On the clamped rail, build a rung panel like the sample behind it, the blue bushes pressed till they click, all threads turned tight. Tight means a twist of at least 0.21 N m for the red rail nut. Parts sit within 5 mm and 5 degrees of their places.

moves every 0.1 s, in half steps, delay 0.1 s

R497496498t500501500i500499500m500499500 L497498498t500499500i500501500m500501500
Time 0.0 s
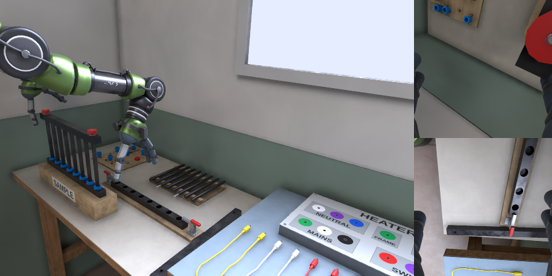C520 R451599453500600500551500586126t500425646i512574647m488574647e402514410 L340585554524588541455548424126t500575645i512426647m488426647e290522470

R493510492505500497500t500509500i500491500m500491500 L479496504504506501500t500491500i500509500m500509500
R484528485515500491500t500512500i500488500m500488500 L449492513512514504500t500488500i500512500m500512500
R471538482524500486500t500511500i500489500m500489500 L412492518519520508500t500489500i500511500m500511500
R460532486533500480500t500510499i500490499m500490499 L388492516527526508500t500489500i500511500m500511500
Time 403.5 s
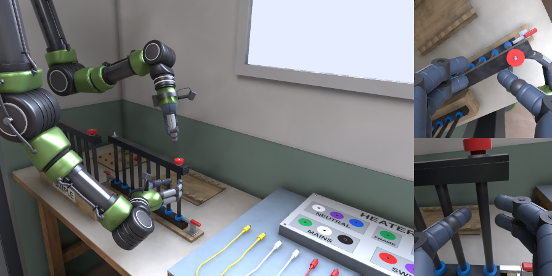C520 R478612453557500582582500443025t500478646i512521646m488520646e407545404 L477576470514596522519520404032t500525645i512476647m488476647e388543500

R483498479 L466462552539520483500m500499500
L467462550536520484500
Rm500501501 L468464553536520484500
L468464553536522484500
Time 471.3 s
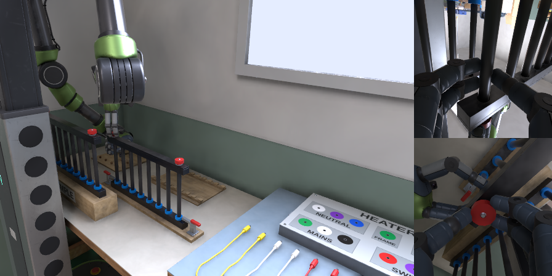C520 R417594518500600500512500401017t500481643i512516646m488514645e452529421 L416612519502500400600500502008t500516645i512491646m488491646e353545544

R497500499
R497500499500518500500
R499500498498548501500
R500500500500576500500
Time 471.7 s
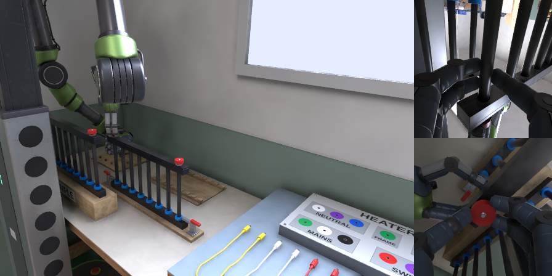C520 R417594517500600500510500400017t500481643i512516646m488514645e453530422 L416612519502500400600500502008t500516645i512491646m488491646e353545544

R498500501500596500500
R499500503502608499500
R498500501502616499500
R496500502501618497500
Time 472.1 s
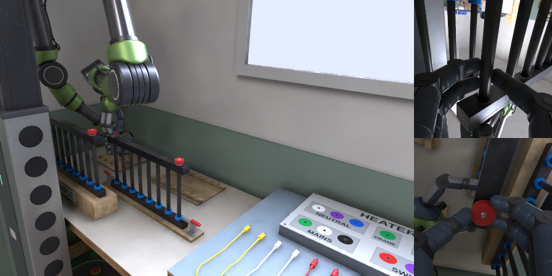C520 R417594517500600499457499410017t500481643i512516646m488514645e458533431 L416612518502500400600500502008t500516645i512491646m488491646e353545544

R496500500499616498500
R497500499499610498500
R497500499499576498500
R497498499499538498500
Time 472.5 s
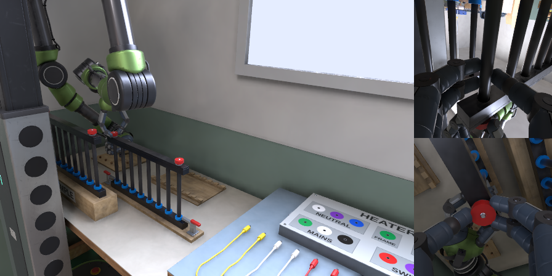C520 R417594518500600500408500460017t500481643i512516645m488514645e453539442 L416612519502500400600500502008t500516645i512491646m488491646e353545544

hold
hold
hold
Rt500511496i500491497m500492497
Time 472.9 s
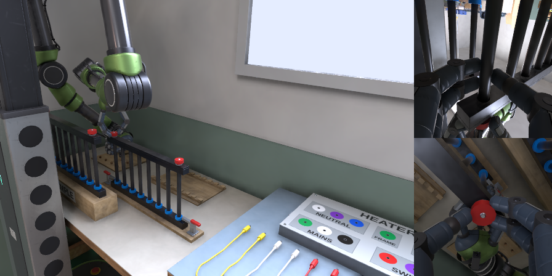C520 R417594518500600500403500476017t500481643i512516645m488514645e451540444 L416612519502500400600500502008t500516645i512491646m488491646e353545544

R500498500500494500500t500501500i500499500m500499500
R500498500500460500500t500499500i500501500m500501500
R499498498500422500500t500498500i500502500m500502500
R499498498500394500500
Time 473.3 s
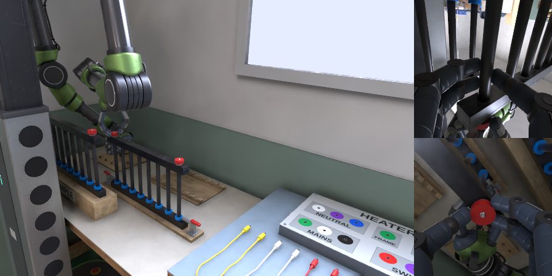C520 R417594518500600500405500469020t500479644i512517646m488515646e451540443 L416612519502500400600500502008t500516645i512491646m488491646e353545544

R499498498500386500500
R499500498501384502500
R499500498501384502500t500501499 Lt500478490m500523488
R499498498501392502500
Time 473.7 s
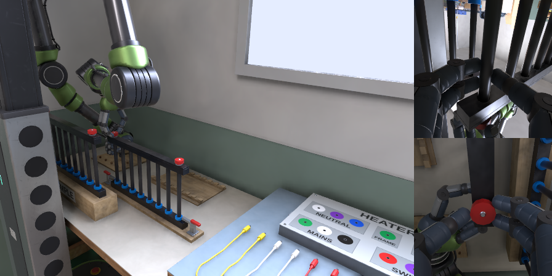C520 R417594518500600499445499416023t500478644i512518646m488517646e458535434 L416612519502500400600500502008t500516645i512491646m488491646e353545544

R497498499503400501500t500501500
R498498501503422501500
R498498501503454501500
R499498503503482501500
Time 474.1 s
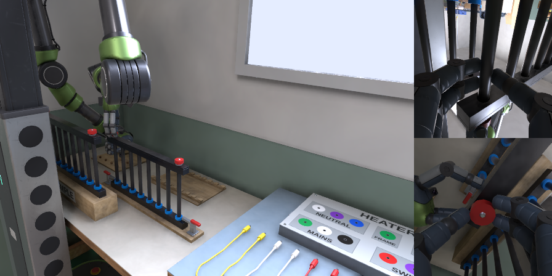C520 R417594517501600499505499400023t500478644i512519646m488517646e454530423 L416612519502500400600500502008t500516645i512491646m488491646e353545544

hold
Rm500499499
hold
Rt500496502i500496501m500502501
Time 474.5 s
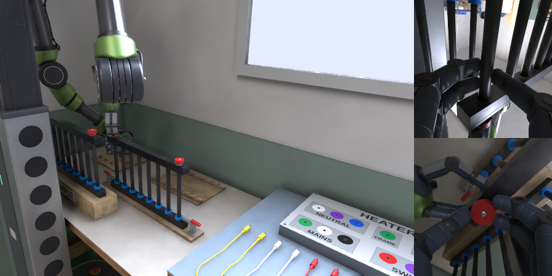C520 R417593518500600500513500401022t500478644i512519646m488517646e452529421 L416612519502500400600500502008t500516645i512491646m488491646e353545544

hold
Rt500497501i500499500m500503501
Rt500509497i500495497m500495498
Rt500519493i500488494m500487495
Rt500524490i500482492m500482493
Rt500515494i500487495m500489496
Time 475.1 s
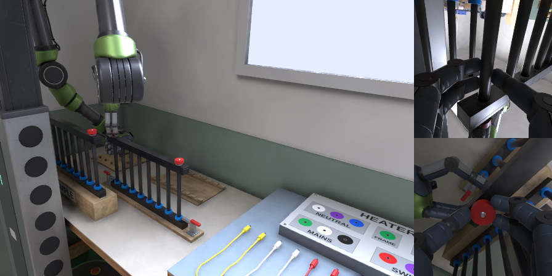C520 R417594518500600500512500401019t500480644i512516646m488516645e452529421 L416612519502500400600500502008t500516645i512491646m488491646e353545544

Rt500513495m500490497
hold
R498500501
R499502498500518500500
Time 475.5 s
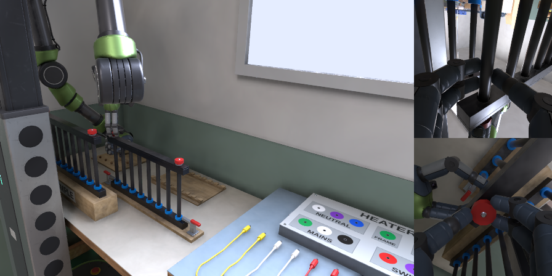C520 R417594518500600500512500401018t500481643i512516646m488515645e452529421 L416612519502500400600500502008t500516645i512491646m488491646e353545544

R499502498500548500500
R499502498500576500500
R498500501500596500500t500514495i500486495m500489496
R499500503501608497500t500517494i500484494m500487495
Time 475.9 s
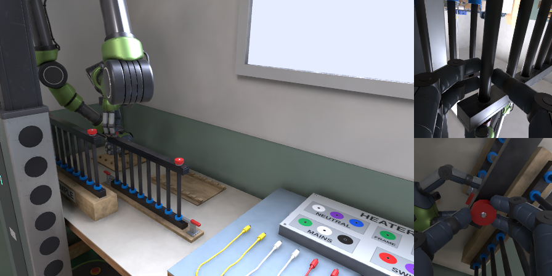C520 R417594517500600499482499402018t500481643i512516646m488515645e456530425 L416612518502500400600500502008t500516645i512491646m488491646e353545544

R499500503501616497500t500519492i500482493m500485494
R498500501501618497500t500520492i500481493m500484494
R498500501499618498500m500485494
R497500499499610498500
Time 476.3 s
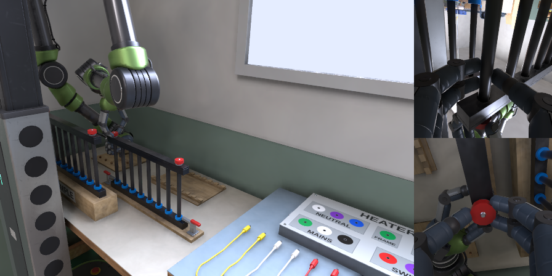C520 R417594518499600500422500437017t500481644i512516646m488514645e457536437 L416612519502500400600500502008t500516645i512491646m488491646e353545544

R497500499499576498500
R499500498499538498500
Rt500518493i500483493m500487495
Rt500513496i500487495m500491497
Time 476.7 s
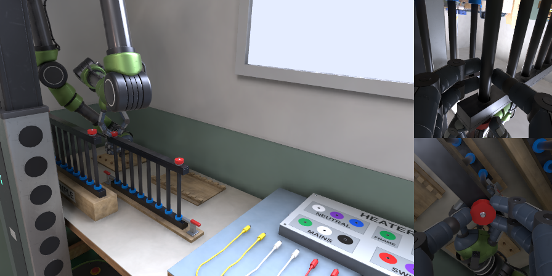C520 R417594518500600500403500475017t500481644i512516646m488514645e451540444 L416612519502500400600500502008t500516645i512491646m488491646e353545544

hold
hold
R498500501t500511497i500490497m500493498
R498498501500494500500t500504499i500497499m500498499
R497498499500460500500t500499500i500501500m500501500
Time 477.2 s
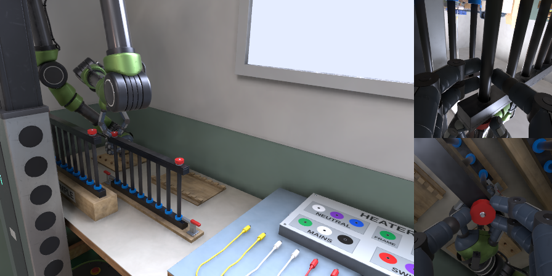C520 R417594518500600500403500475018t500480644i512516646m488515645e450540444 L416612519502500400600500502008t500516645i512491646m488491646e353545544

R499500498500422500500t500498500i500502500m500502500
R499500498500394500500
R499500498500386500500
R499498498501384502500
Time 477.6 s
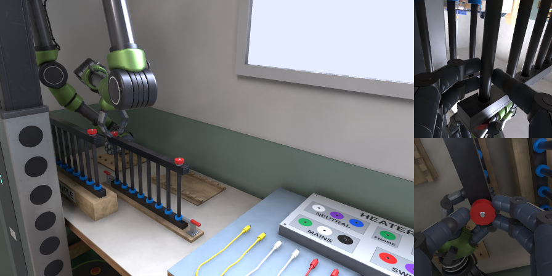C520 R417594518500600499425499434023t500478644i512518646m488517645e455537439 L416612519502500400600500502008t500516645i512491646m488491646e353545544

R499498498501386502500
R499498498503392501500
R497498499503400501500
R498498501503422501500
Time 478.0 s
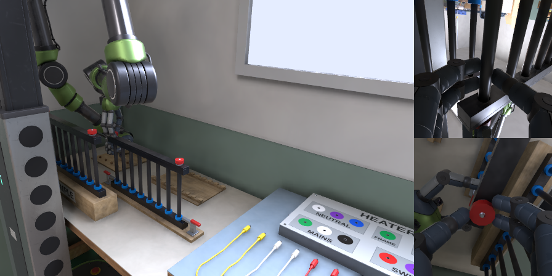C520 R417594517501600498485498401023t500478644i512518646m488517645e457532428 L416612519502500400600500502008t500516645i512491646m488491646e353545544

R499498503503456501500
hold
Rt500501500
Rt500502500
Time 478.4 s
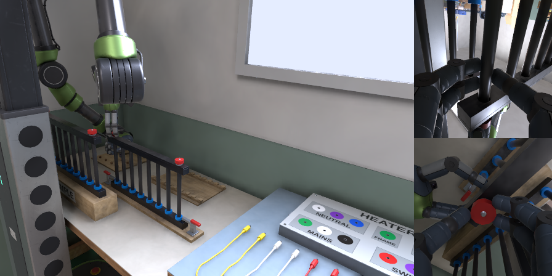C520 R417594518500600500512500401023t500477644i512518646m488517645e452530421 L416612519502500400600500502008t500516645i512491646m488491646e353545544

hold
Rt500502501i500496500m500503501
Rt500505498i500494498m500496499
Rt500512496i500490497m500490497
Ri500490496m500490497
Rt500513495i500489496m500490497
R500502500t500514495i500488496
R500502500500516500500t500515494i500487495m500489496
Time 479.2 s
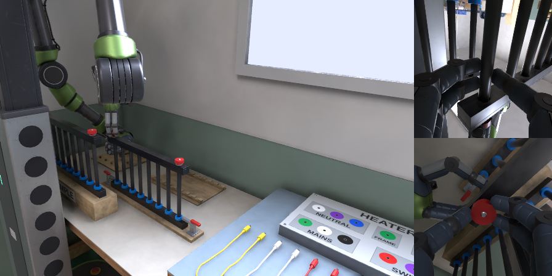C520 R417594518500600500512500401019t500480644i512516646m488516645e452530421 L416612519502500400600500502008t500516645i512491646m488491646e353545544

R499502498500548500500
R497502499500576500500t500517493i500485494m500487495
R498500501500596500500t500516494i500487496m500487496
R499500503502608499500t500518493i500486495m500485495
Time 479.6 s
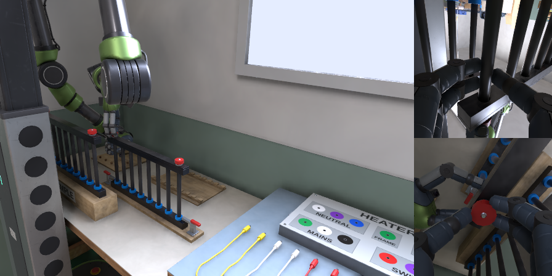C520 R417594517500600499489499401018t500481644i512515646m488516645e456531425 L416612518502500400600500502008t500516645i512491646m488491646e353545544

R499500503501616497500t500520492i500484494m500484494
R498500501501618497500t500521491i500483493m500483493
R498500501499618498500
R498500501499610498500
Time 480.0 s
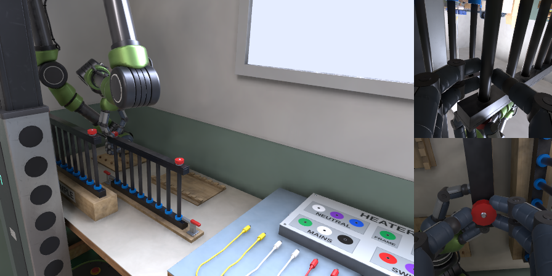C520 R417594518499600500428499431017t500481644i512515646m488516646e457536437 L416612519502500400600500502008t500516645i512491646m488491646e353545544

R498500501499576498500
R497500499499538498500
hold
Rt500518492i500485494m500485494
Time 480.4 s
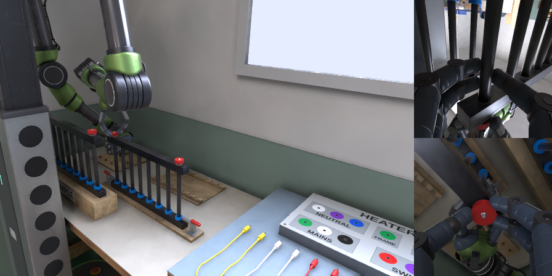C520 R417594518500600500403500475017t500481644i512515646m488516645e451540443 L416612519502500400600500502008t500516645i512491646m488491646e353545544

Rt500521491i500483493m500483493
Rt500516493i500487495m500487495
Rt500506499i500495499m500495499
R498498501500494500500t500499500i500501500m500501500
R498498501500460500500t500498500i500502500m500502500
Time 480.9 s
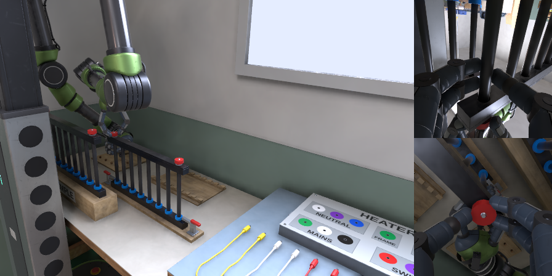C520 R417594518500600500403500475018t500481644i512515646m488516646e450540444 L416612519502500400600500502008t500516645i512491646m488491646e353545544

R499500498500422500500i500502500m500502500
R499500498500396500500
R499498498500386500500
R499498498502384499500
